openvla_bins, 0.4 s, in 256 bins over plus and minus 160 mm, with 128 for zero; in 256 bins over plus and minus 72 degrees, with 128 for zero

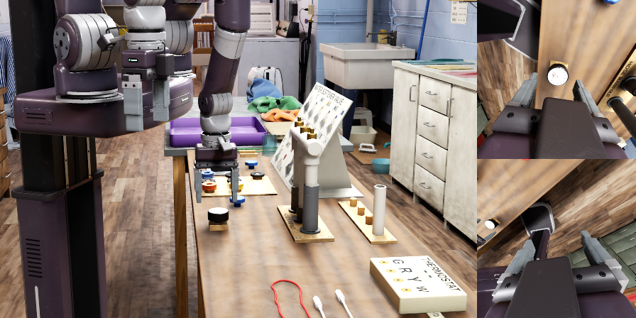R -159 -70 1181, 0 97 23, -32 22 -92, 94. L -51 87 1568, 1 97 23, 100 -3 9, 72. Base. Camera 527, 0 -97 -23

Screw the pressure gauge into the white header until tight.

128 128 128 128 128 128 255 130 144 131 128 128 128 174 128 128 128
